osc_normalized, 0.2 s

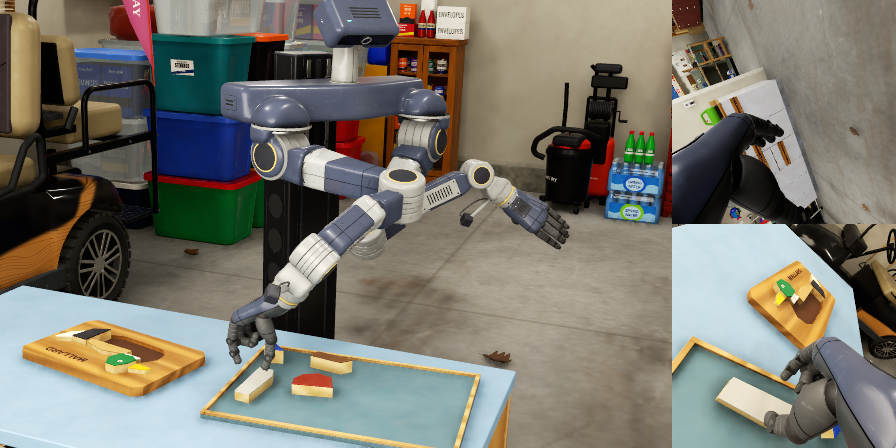R 359 -466 63, -1 0 -100, -89 -45 1, 26, tips 15 19 124, 15 75 126, 6 43 74, -10 40 66, -21 39 60. L 307 410 165, -18 84 -50, -96 -3 29, 96, tips 15 12 123, 21 -106 124, 4 -106 125, -13 -107 122, -28 -104 102. Base. Camera 1587 -1288 706, -75 61 -25, 63 78 3

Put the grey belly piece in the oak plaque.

[0.042, 0.026, -0.027, 0.004, -0.001, 0.065, 0.47, 0.000, 0.000, 0.000, 0.000, 0.000, 0.000, 0.000, 0.000, 0.000, 0.000, 0.000, 0.000, 0.000, 0.000, 0.000, 0.000, 0.000, 0.000, 0.000, 0.000, 0.000, -1.00, 0.000, 0.000, 0.000, 0.000, 0.000, 0.000, 0.000, 0.000, 0.000, 0.000, 0.000, 0.000, 0.000, 0.000, 0.000, 0.000, 0.000, 0.000]
